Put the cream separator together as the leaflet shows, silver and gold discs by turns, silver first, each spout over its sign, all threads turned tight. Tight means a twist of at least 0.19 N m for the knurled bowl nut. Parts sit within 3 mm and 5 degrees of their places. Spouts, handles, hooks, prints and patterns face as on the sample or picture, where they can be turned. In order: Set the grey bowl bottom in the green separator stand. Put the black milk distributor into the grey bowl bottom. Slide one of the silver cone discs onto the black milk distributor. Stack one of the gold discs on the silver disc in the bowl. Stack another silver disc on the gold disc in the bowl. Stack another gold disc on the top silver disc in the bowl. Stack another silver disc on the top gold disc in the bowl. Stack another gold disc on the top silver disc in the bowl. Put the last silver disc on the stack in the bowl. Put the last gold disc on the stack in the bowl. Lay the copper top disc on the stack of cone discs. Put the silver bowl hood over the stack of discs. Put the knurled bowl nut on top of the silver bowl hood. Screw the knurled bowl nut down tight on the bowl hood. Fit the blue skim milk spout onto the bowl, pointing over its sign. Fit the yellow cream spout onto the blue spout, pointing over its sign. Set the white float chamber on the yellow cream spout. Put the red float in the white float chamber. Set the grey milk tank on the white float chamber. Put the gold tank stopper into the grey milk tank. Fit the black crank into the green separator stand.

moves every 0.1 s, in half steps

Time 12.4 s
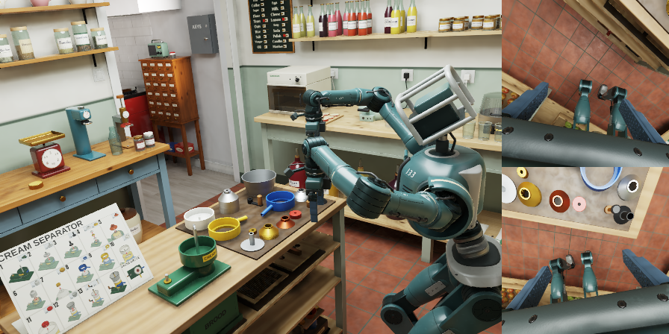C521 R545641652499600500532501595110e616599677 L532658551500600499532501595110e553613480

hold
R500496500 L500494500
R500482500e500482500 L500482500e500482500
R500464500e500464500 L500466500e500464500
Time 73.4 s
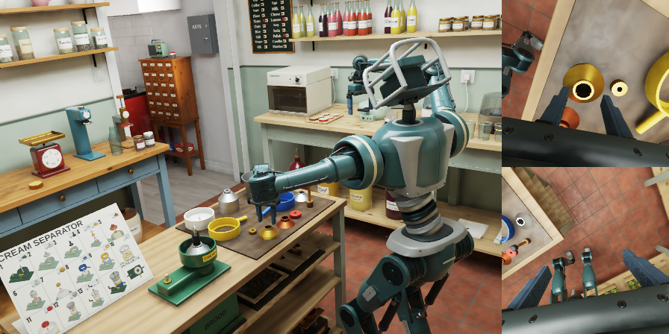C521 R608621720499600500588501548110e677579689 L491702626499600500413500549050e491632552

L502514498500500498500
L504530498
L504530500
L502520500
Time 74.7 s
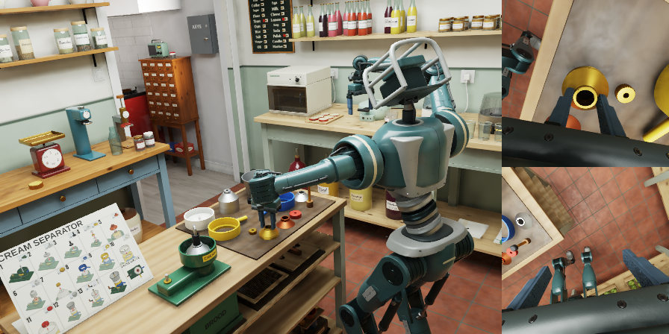C521 R608621720499600500588501548110e677579689 L492708625500600500413500549037e491633553

L500466500
L498446500
L494434496
L485420485
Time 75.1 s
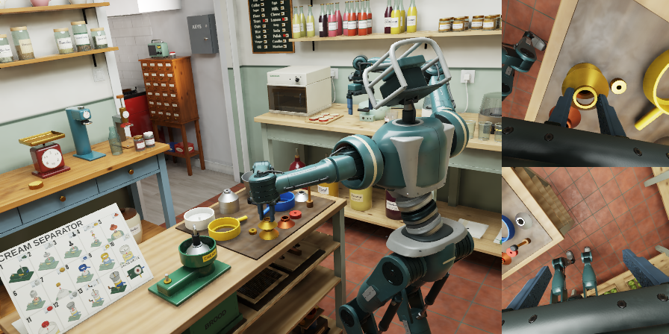C521 R608621720499600500588501548110e677579689 L492697625500600500413500549037e492631551

L471410474
L458412464
L445422453
L435434446
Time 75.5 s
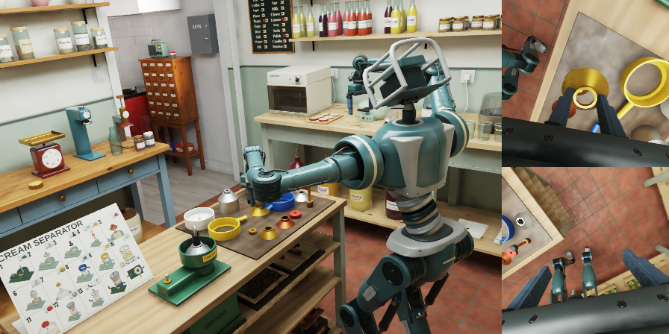C521 R608621720499600500588501548110e677579689 L483678618501600500413500549037e494627543

L429444440
L426454436
L422462433
L420468433
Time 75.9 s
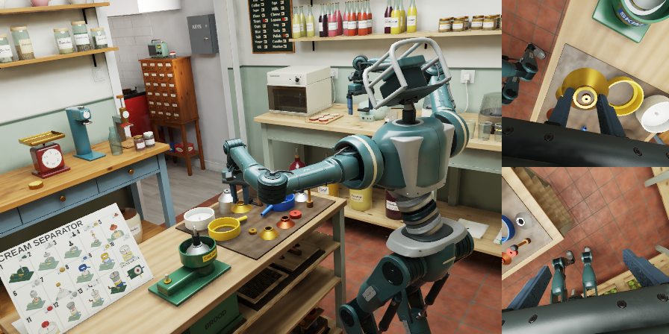C521 R608621720499600500588501548110e677579689 L469669606501600500413501549037e498625537

L420472433
L420474431
L418476431
L418478431
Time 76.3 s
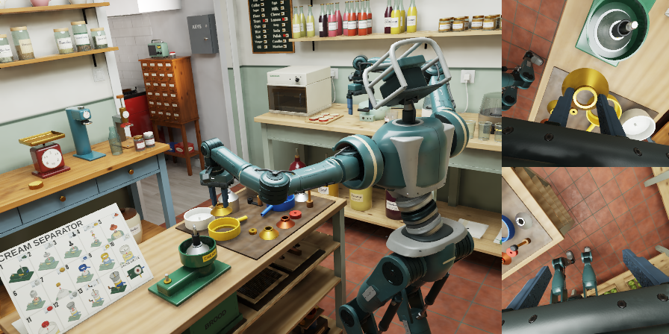C521 R608621720499600500588501548110e677579689 L449662589501600500413501549037e498625536

L420482431
L424488436
L429496442
L448506459
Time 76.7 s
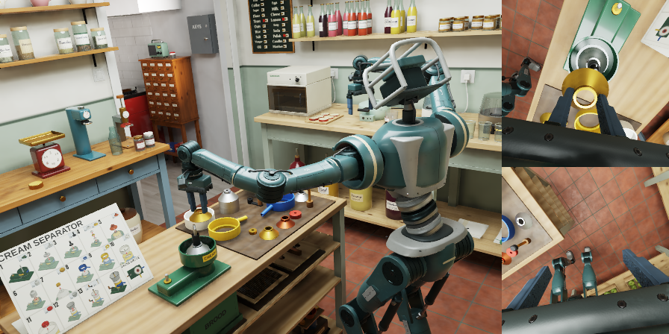C521 R608621720499600500588501548110e677579689 L433659575502600501413501549037e495625541

L471514478
L486512491
hold
hold
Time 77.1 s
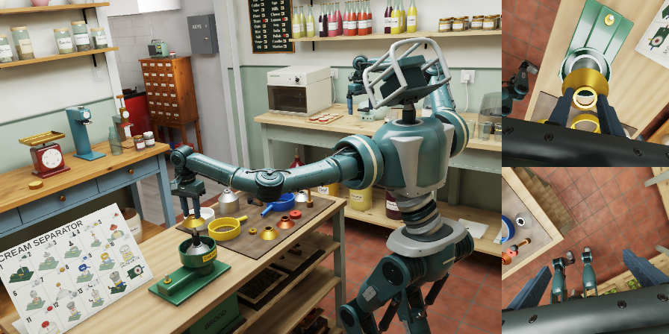C521 R608621720499600500588501548110e677579689 L429661572501600500413501549037e495626543

hold
hold
L502510500
L502524500
L500544500500500502500
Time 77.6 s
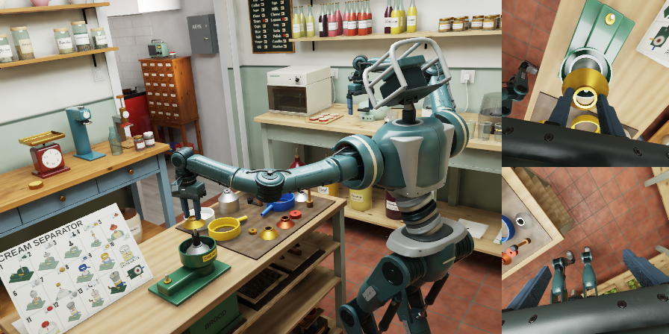C521 R608621720499600500588501548110e677579689 L429664572501600500413501549037e495626542

L500558502
L500558500
L500550500
L500540500
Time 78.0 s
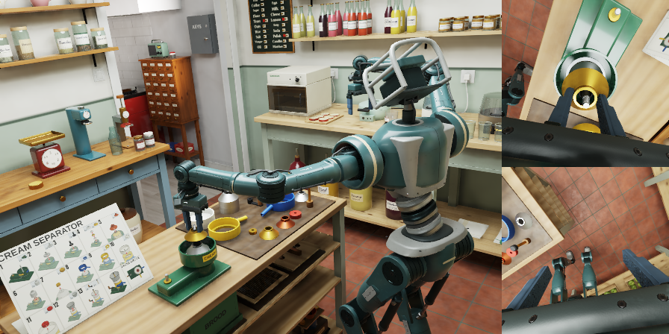C521 R608621720499600500588501548110e677579689 L429676572500600500413500549037e496626539

L500532500
L500538500
L500544500
L500538500
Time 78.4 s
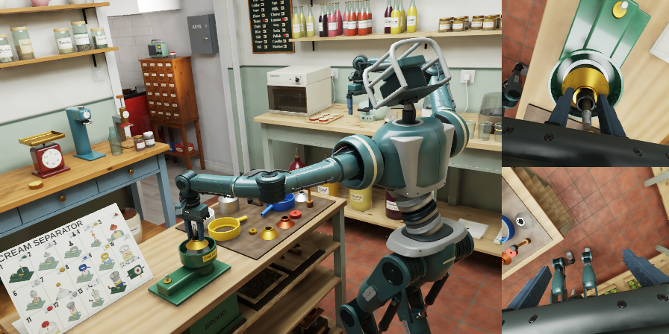C521 R608621720499600500588501548110e677579689 L429684572500600500413500549037e496626539

L500524500
L500510500
hold
hold
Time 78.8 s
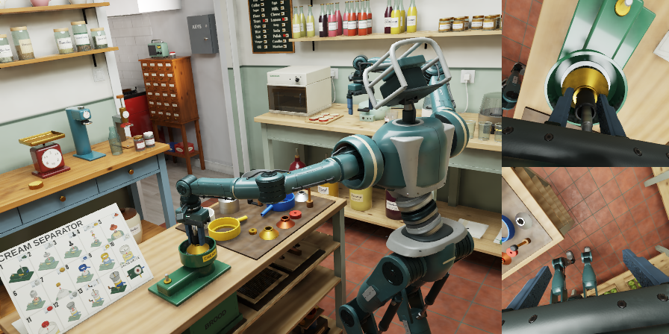C521 R608621720499600500588501548110e677579689 L429687572500600500413500549037e496626539

L500502502500500500514
hold
hold
hold
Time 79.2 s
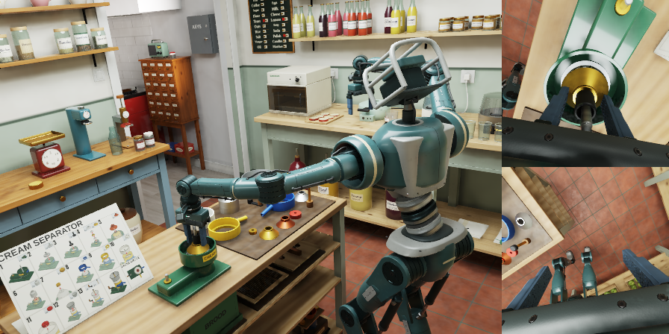C521 R608621720499600500588501548110e677579689 L429687572500600500413500549051e496626539

L500488500
L500472500
L509452511
L524436529
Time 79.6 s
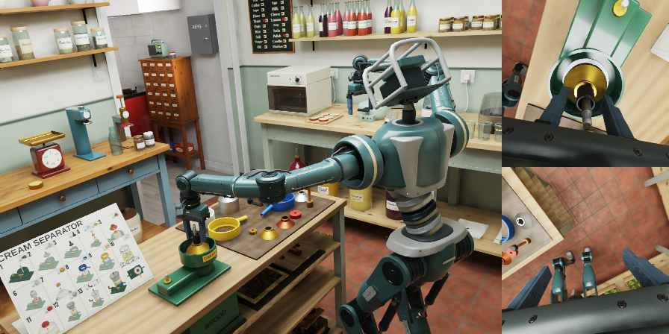C521 R608621720499600500588501548110e677579689 L430682573500600500413500549051e496626539

L539438550
L554458569
L564482580
L567496584
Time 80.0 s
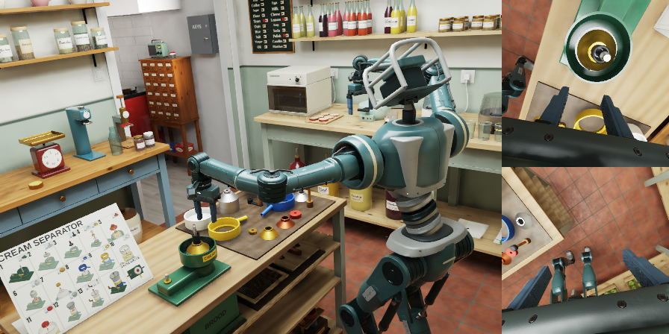C521 R608621720499600500588501548110e677579689 L439672584500600500413500549051e497625538

L569508586502500498500
L569516586
L567518586
L565520586
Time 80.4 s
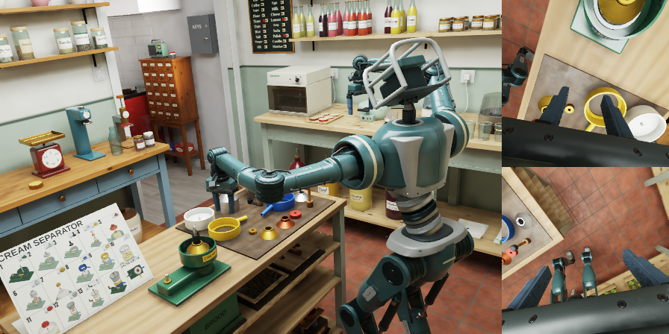C521 R608621720499600500588500548110e677579689 L456675605500600500413500549051e495627542

L565520584
L567522584
L567522584
L567520584e483518557
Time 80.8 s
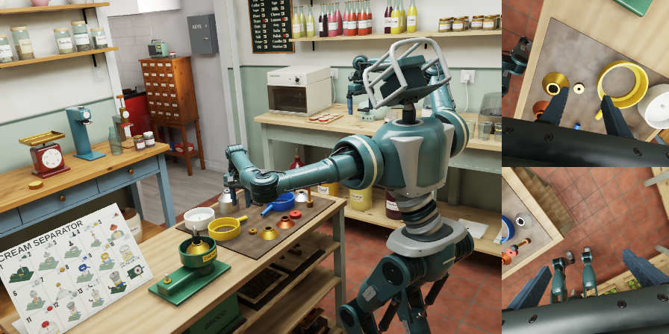C521 R608621720499600500588500548110e677579689 L470679624500600500413500549051e491631552

L565520584e484516565
L565520584
L567522584500500498500
L567522584
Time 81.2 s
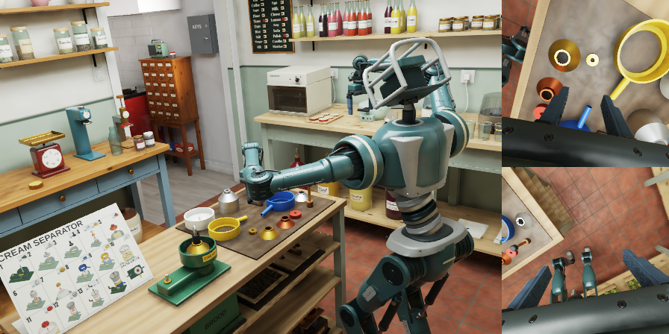C521 R608621720499600500588500548110e677579689 L485684642500600500413500549051e488635567

L565520582
L565520582
L567520584
L567520584
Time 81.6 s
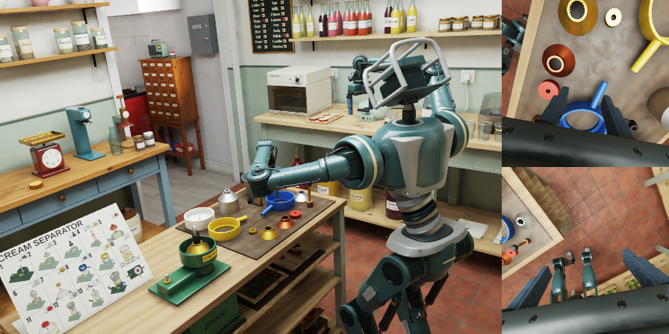C521 R608621720499600500588500548110e677579689 L499688660500600500413500549051e490640586

L565520584
L565522584
L567522584
L567522584
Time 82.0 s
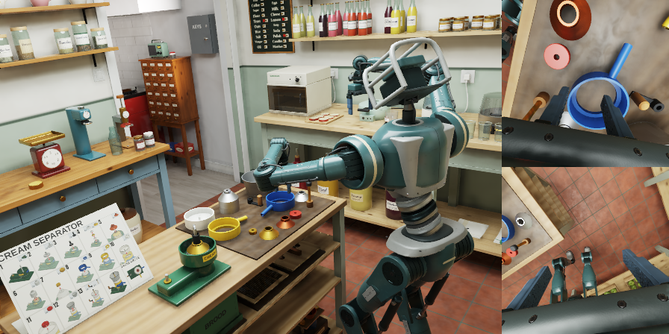C521 R608621720499600500588500548110e677579689 L514693678500600500413500549051e496644605

L565522582
L565522582
L564524580
L560526576
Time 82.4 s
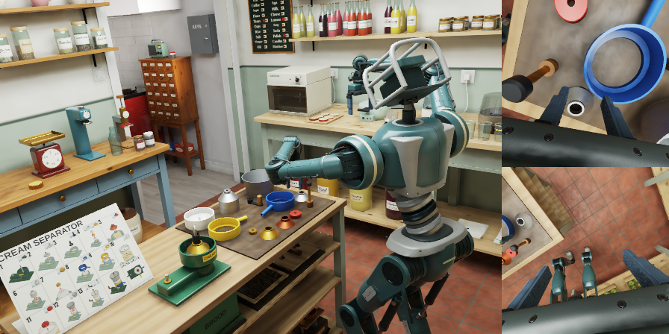C521 R608621720499600500588500548110e677579689 L528698696500600500413500549051e508646624

L547524561
L530520540
L515516519
L506508506
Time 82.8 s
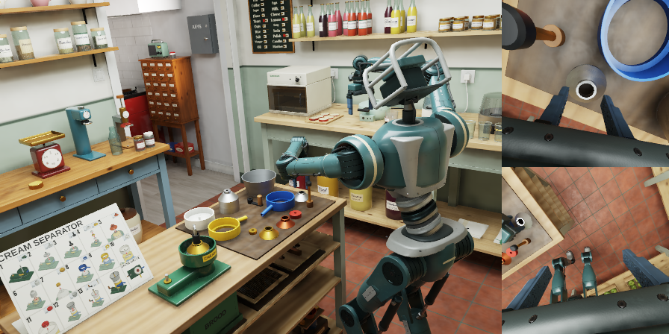C521 R608621720499600500588501548110e677579689 L535703705500600500413500549051e518647632

L502502502
hold
hold
L498510500
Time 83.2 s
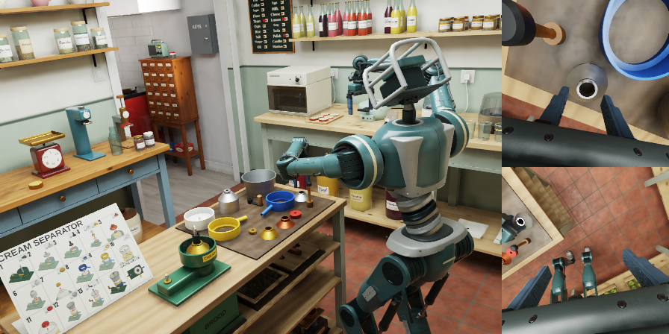C521 R608621720499600500588501548110e677579689 L536703706500600501413500549051e518647632

L496520500498500500500
L496524500
L496522502
L498518500
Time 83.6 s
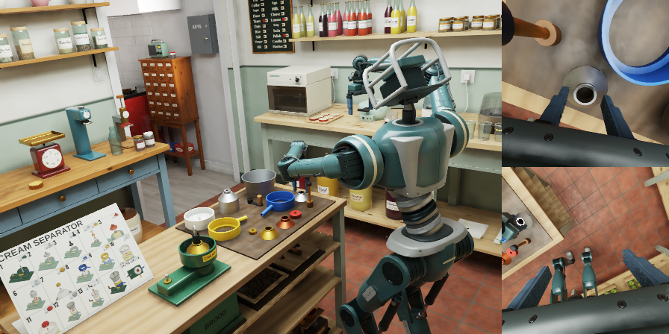C521 R608621720499600500588501548110e677579689 L535708706500600500413500549051e519649633

L500512500
L500506500
hold
L500500500500500500478
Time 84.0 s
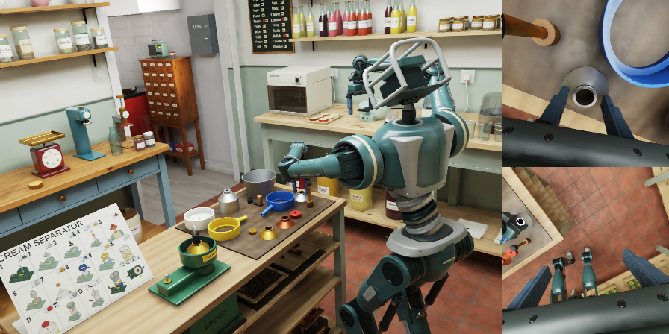C521 R608621720499600500588501548110e677579689 L535709706500600500413500549050e519650633

hold
hold
hold
L500498500
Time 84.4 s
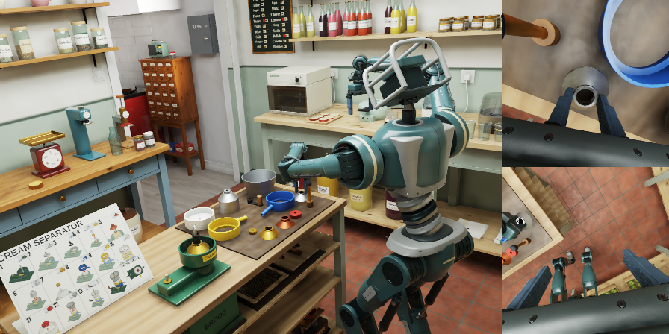C521 R608621720499600500588501548110e677579689 L535709706500600500413500549037e519650633

L500484500
L500466500
L498448496
L493436490
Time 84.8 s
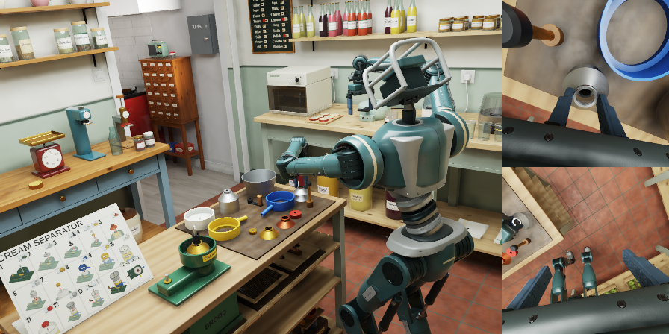C521 R608621720499600500588501548110e677579689 L535701705500600500413500549037e518647632

L476430471
L459432450
L446444433
L440458422
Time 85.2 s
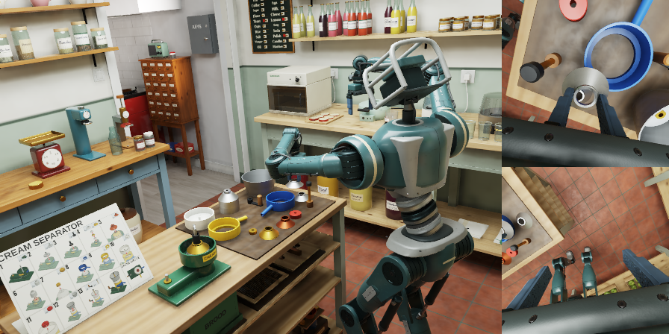C521 R608621720499600500588501548110e677579689 L525687694500600500413500549037e507642624

L437470418
L435476416
L435480416
L435480416
